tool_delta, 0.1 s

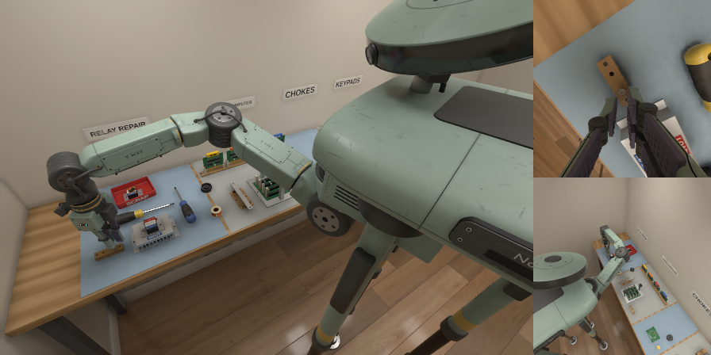R -416 583 414, 0 100 1, -1 -1 100, 12. Base. Camera 637, 2 64 77, 100 -3 0

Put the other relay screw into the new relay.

R500500508500500500500 B500500500
